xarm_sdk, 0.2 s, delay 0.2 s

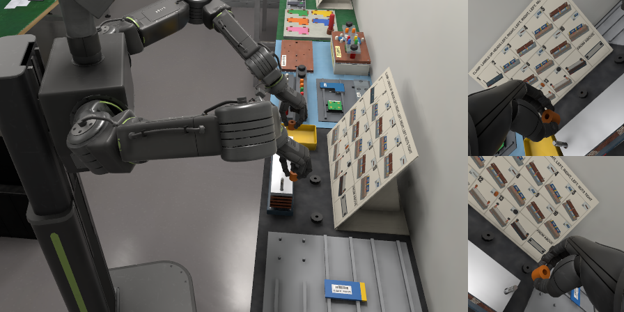R 503 -124 151, 0 0 -100, 96 -29 0, 15, tips 13 24 104, 20 52 106, 5 52 105, -8 34 51, -18 33 46. L 559 86 152, 0 0 -100, -94 34 0, 15, tips 13 -24 104, 21 -51 105, 5 -51 105, -8 -34 51, -17 -33 46. Base. Camera 205 -932 899, 14 76 -63, 98 -18 -1
right.set_servo_cartesian([502.6, -124.3, 151.0, 179.9, 0.2, 72.9])
right.set_gripper_position(163)
right.move_thumb(12.7, 24.1, 104.3)
right.move_index(20.2, 52.0, 105.6)
right.move_middle(5.3, 52.2, 105.2)
right.move_ring(-8.0, 34.1, 51.1)
right.move_little(-17.9, 33.2, 46.1)
left.set_servo_cartesian([559.3, 86.3, 151.7, 179.9, -0.2, -110.0])
left.set_gripper_position(155)
left.move_thumb(12.8, -23.9, 104.2)
left.move_index(20.7, -51.1, 105.1)
left.move_middle(4.7, -51.4, 105.0)
left.move_ring(-8.0, -33.9, 50.6)
left.move_little(-17.2, -33.2, 45.9)
base.move(0.0, 0.0, 0.0)

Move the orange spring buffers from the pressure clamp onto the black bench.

right.set_servo_cartesian([556.6, -189.6, 92.1, 179.9, 0.1, 72.9])
right.set_gripper_position(1)
right.move_thumb(13.7, 35.1, 101.3)
right.move_index(19.2, 46.0, 103.6)
right.move_middle(5.1, 47.7, 103.0)
right.move_ring(-8.0, 34.1, 48.0)
right.move_little(-17.8, 34.2, 44.5)
left.set_servo_cartesian([596.6, -25.1, 133.2, 180.1, 0.0, -119.7])
left.set_gripper_position(3)
left.move_thumb(13.6, -35.6, 100.8)
left.move_index(18.7, -44.1, 103.2)
left.move_middle(4.6, -46.5, 103.0)
left.move_ring(-8.0, -33.9, 48.6)
left.move_little(-17.2, -33.2, 43.9)
base.move(0.0, 0.2, 0.0)
